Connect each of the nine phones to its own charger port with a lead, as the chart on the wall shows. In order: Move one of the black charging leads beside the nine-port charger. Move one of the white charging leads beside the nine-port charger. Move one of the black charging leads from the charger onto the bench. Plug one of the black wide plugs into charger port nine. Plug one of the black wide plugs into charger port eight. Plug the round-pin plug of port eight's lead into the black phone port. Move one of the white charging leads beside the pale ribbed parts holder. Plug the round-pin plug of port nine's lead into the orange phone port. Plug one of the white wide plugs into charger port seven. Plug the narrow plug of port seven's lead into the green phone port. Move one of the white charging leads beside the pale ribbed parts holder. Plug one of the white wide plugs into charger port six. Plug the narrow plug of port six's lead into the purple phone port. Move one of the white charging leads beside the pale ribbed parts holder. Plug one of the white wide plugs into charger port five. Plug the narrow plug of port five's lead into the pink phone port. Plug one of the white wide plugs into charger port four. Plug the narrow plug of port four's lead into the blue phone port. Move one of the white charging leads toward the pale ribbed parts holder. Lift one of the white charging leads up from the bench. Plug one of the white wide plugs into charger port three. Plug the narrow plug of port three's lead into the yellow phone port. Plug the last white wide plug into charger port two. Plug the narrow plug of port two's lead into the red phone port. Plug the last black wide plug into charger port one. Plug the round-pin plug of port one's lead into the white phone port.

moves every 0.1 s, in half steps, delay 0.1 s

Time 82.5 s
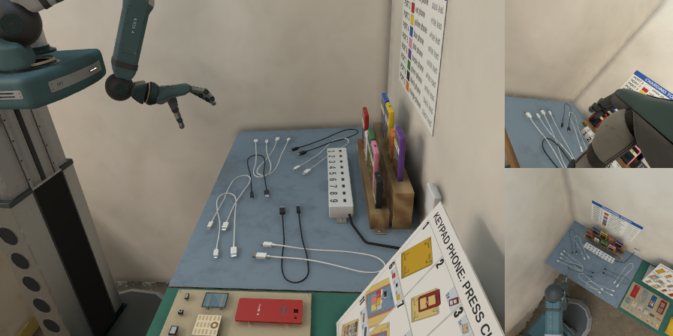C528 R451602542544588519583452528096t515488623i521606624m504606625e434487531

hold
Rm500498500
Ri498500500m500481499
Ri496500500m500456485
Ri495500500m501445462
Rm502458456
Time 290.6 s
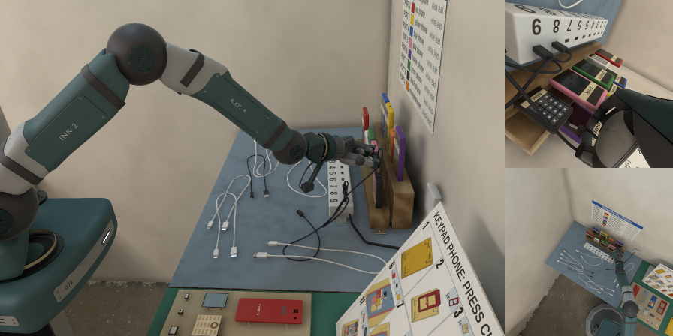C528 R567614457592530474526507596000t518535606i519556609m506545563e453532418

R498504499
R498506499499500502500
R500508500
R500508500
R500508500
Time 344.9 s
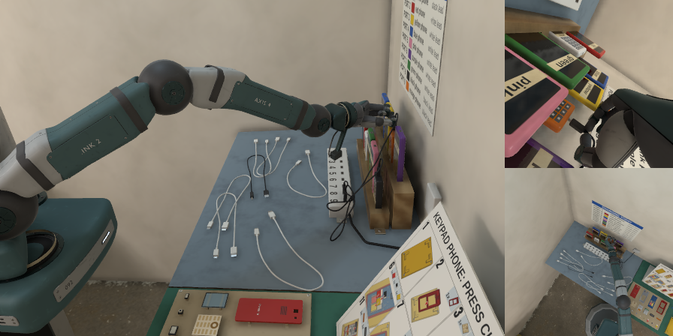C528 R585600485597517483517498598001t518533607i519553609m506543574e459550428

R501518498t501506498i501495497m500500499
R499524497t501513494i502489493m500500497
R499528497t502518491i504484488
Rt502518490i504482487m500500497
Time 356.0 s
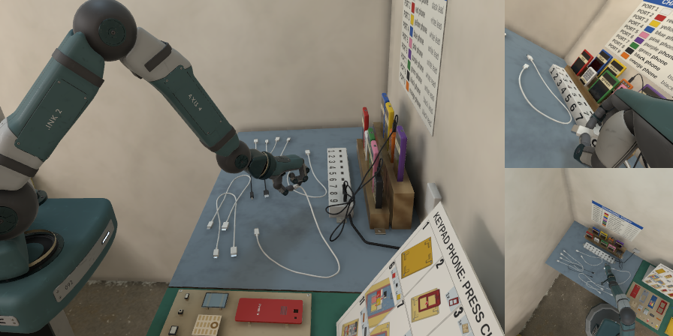C528 R520636473527595518583468546003t519533607i518558609m506545563e442522422

R526490515477478477500
R525490512477480477500
R525492512478480476500
R523494514477480477500
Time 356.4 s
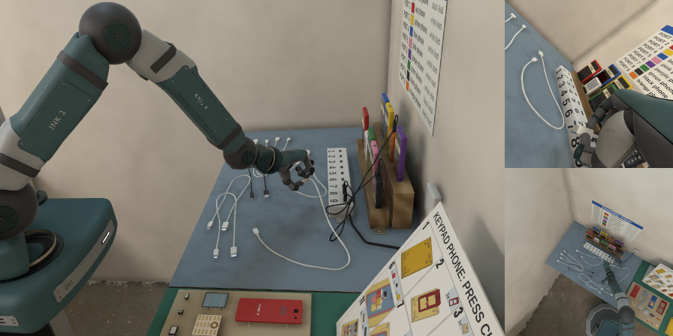C528 R526634475540591507569465564003t519533607i518558609m506545563e443524423

R523492514477480477500
R523492514478480476500
R523492514478482476500
R523494514477482477500
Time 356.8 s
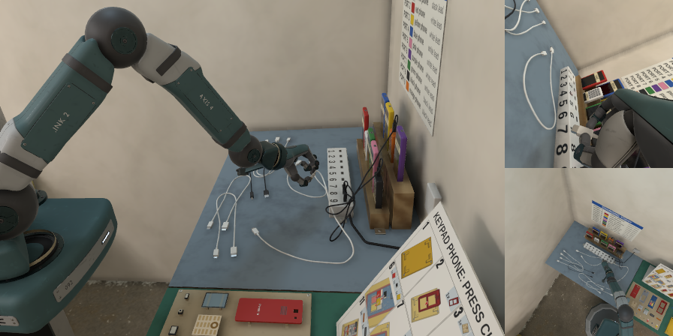C528 R531633478555584499553466578003t519533607i518558609m506545563e444526425

R523494514476482475500
R521496513476482475500
R520496515476482475500
R520494515476484475500
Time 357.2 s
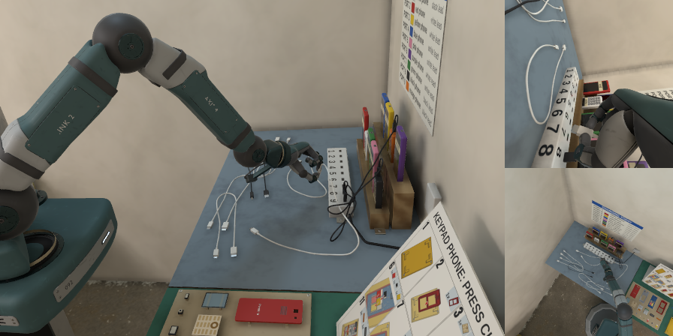C528 R536631480569572493537473589003t519533607i518558609m506545563e446529427

R521496513476484475500
R521498513476484475500
R521498513476484475500
R523500512476486475500
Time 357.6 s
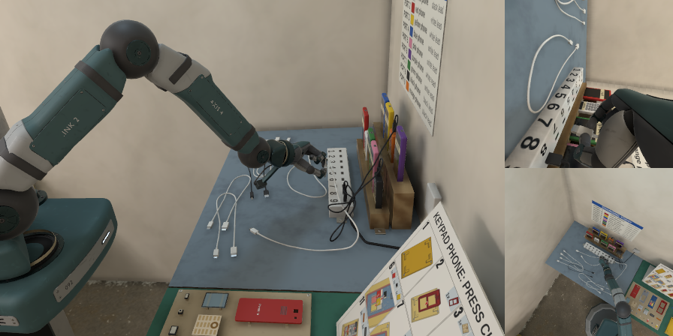C528 R541630483581557491522485596003t519533607i518558609m506545563e447532429

R532506507479490478500
R538514503483494484500
R538520498
R531524498497502497500
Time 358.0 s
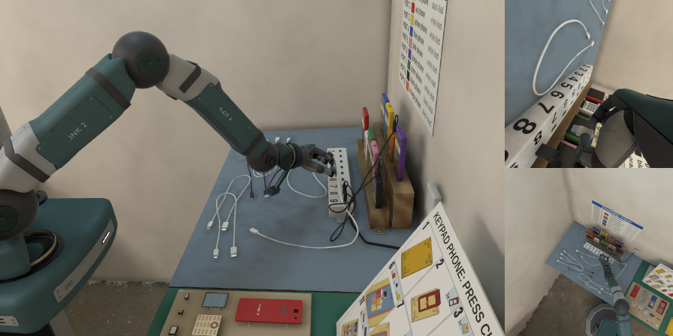C528 R548631484589544489514496599003t519533607i518558609m506545563e450537430

R519526497
R510524497
R503516499
hold
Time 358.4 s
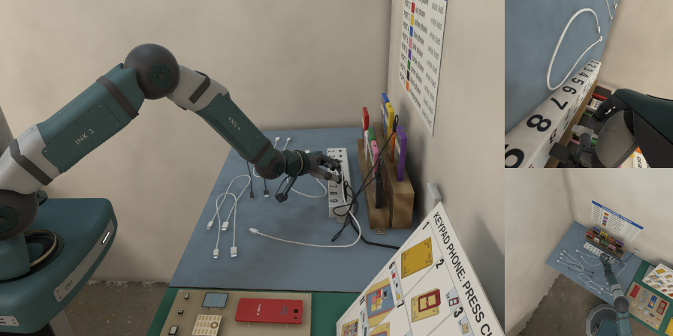C528 R552636484589544488515497599003t519533607i518558609m506545563e454543431

hold
hold
R500504500496498500500
R501508503494498500500
R501510503494498500500
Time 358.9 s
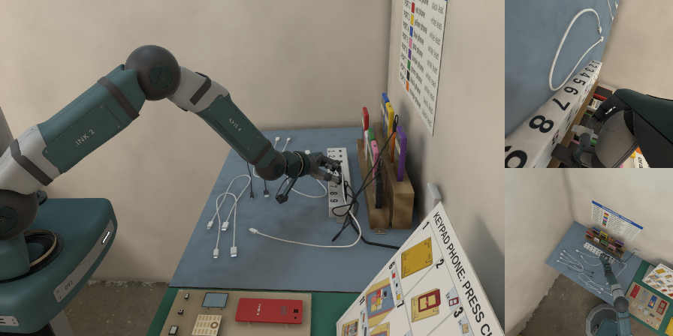C528 R552637484589544488515498599003t519533607i518558609m506545563e454544431

R500510500
R500508500
R501508498
hold
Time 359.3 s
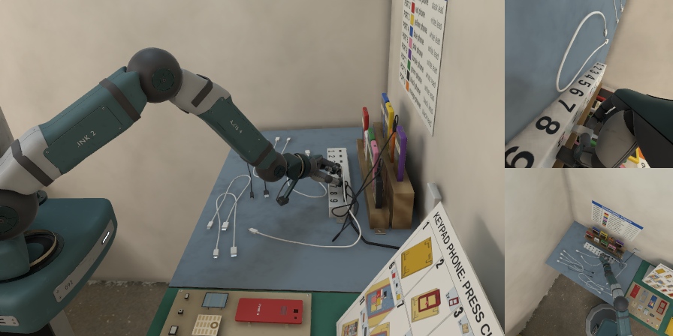C528 R552639484589543487514500599003t519533607i518558609m506545563e455545432

hold
hold
R500508500
R500510500
R501512498
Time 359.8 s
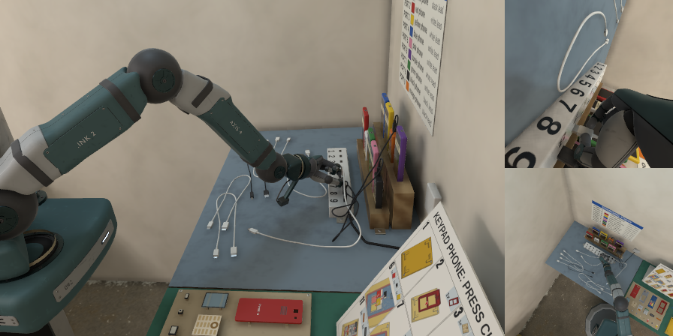C528 R552639484589543487514500599003t519533607i518558609m506545563e455545432

R501514498
R501514498
R501514498
hold
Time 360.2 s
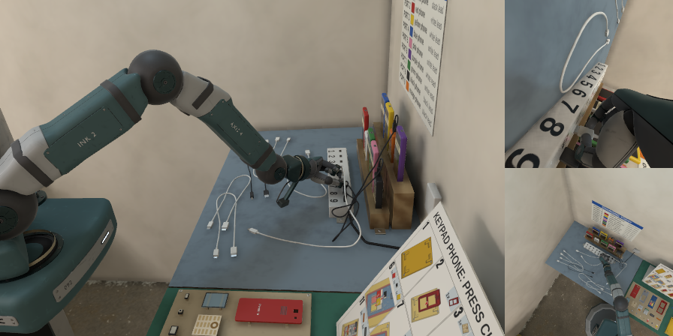C528 R552640484590543487514500599003t517533607i518559609m506545563e455546432

hold
Rt502518488i505480486
hold
Rt501514492i503484490
R500506500t500505497i501494497
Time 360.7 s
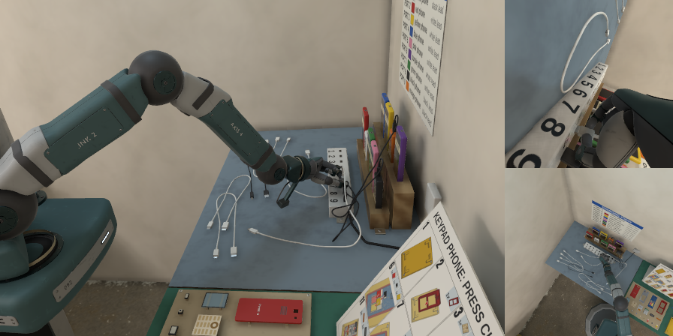C528 R552640484590543487514500599003t517534606i518559609m506545563e455546432

R500504500t500499500i499501500
R500502500t501496502i499503500
Rt501494502i499504500
Rt501495501
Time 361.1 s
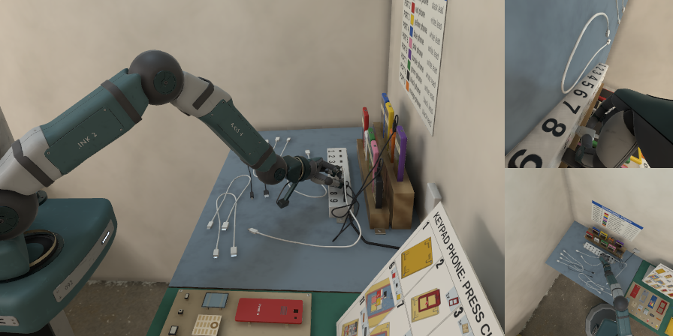C528 R552640484589543487514500599006t517532607i518561609m506545563e455546432

hold
Rt500498499i500501500
R500498500
R503490499t499498500
R503480499
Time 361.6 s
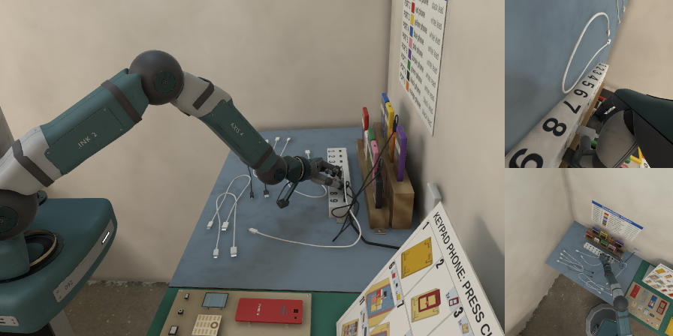C528 R552640483589543487514500599010t517529606i517563609m506545563e455546432

R503474497
R502476496
R501484498
Rt501502500i500501499m500499504
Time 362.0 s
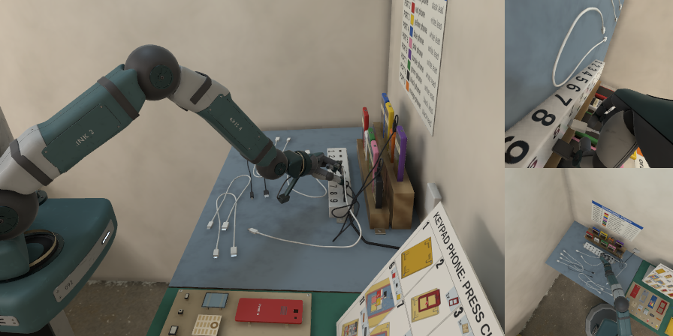C528 R553636483589543487515500599011t516528606i518564609m506545563e454543431

Rt501503500i500500499m500499507
Ri500500499m500498507
Rm500500506
R498502504m500500504
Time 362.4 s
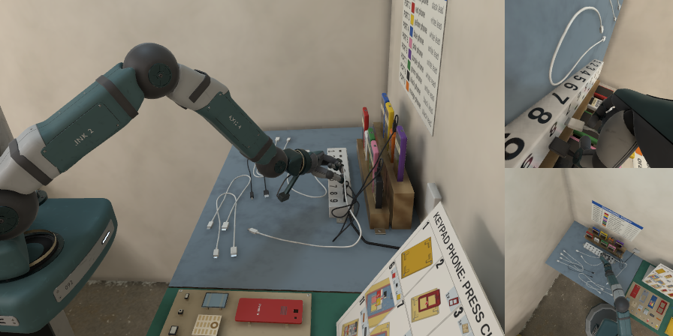C528 R553635483589543487515500599009t517530606i518564608m506543569e454543431

R499504508
Rm500501502
hold
hold
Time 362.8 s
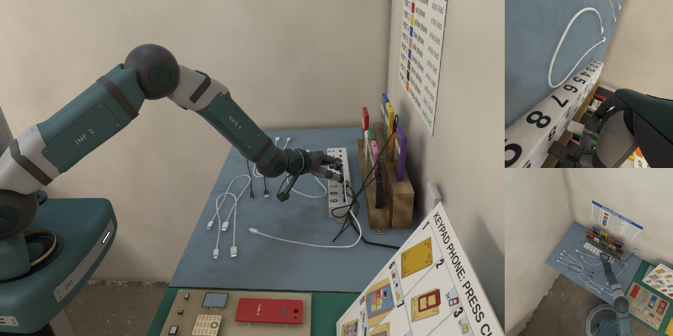C528 R553636484589543487514500599008t517531606i518564608m506543573e454543431

Rt500504500i501494500
hold
Rt500504500i501494500
Ri500494500
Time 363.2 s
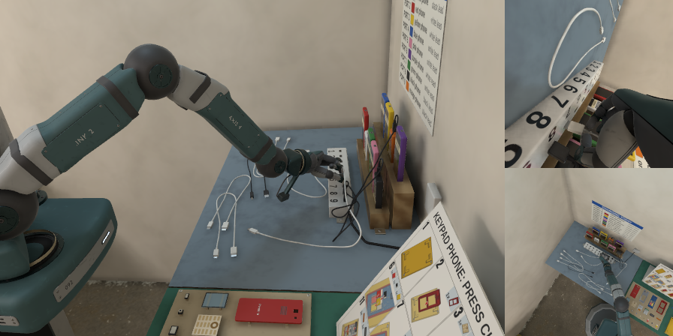C528 R552636484589543487514500599003t517534606i518559608m506544574e454543431

Rt500502500i500494500
Rt500502500i501494499
Rt501502498i501495497
Rt501511494i502489493m500500497
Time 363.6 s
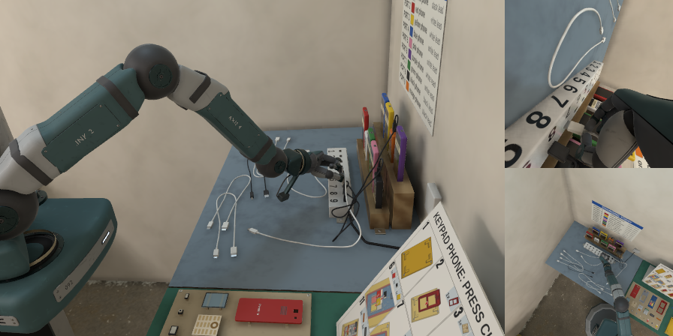C528 R552636484589543487514500599000t517535607i519554609m506544574e454543431

Rt503518489i504483488
Rt502520488i503482487m500500497
Ri502483488m500500497
Rt503518489m500500497
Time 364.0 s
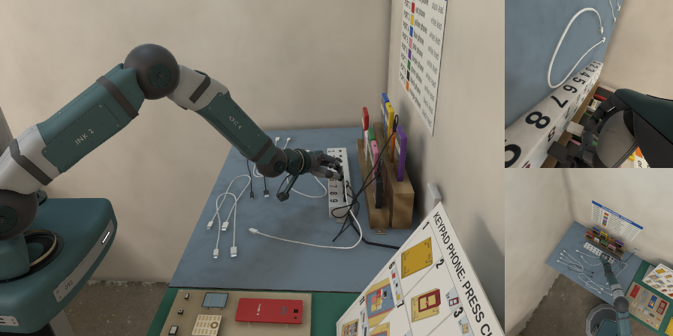C528 R552636484589543487514500599000t517537606i519552607m506544571e454543431

Rm500500497
Rt503516491i503486490m500500497
Rm500500497
R501502498t504518489i504484488m500500497
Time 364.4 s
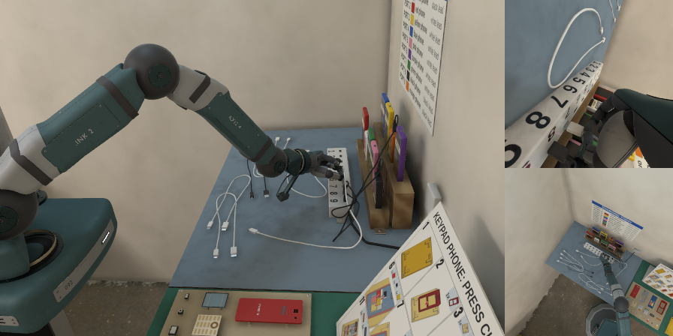C528 R552636484589543487514500599000t516537606i519551608m506544568e454543431

R502504496t504519488i504482487m500500497
R502504494
R502506494t504520487m500501498
R502512494500502500500i504482486
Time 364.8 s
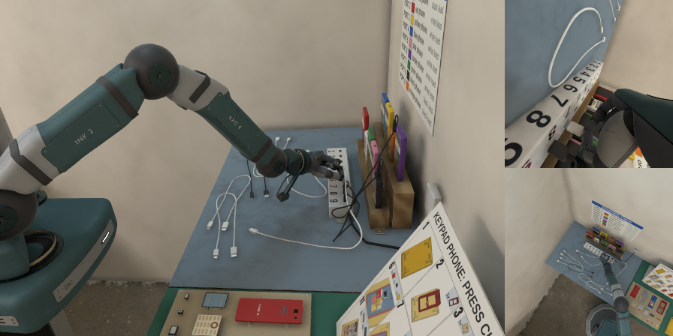C528 R552636484589543487514500599000t517537607i519551608m506544564e454543431

R502516494
R500522494
R500526494
R500530494
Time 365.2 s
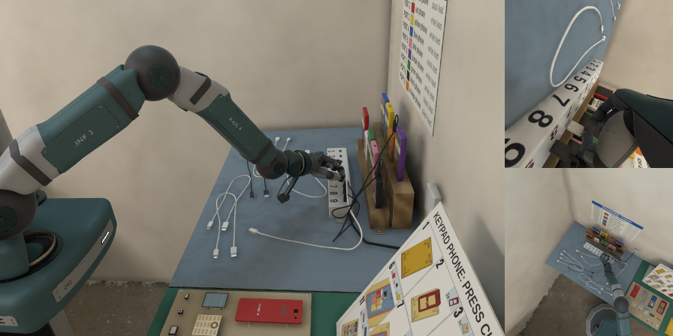C528 R553636483590543487515499599000t516537607i519552608m506545563e454544431

R503526493
R501526492
hold
R500526494
hold
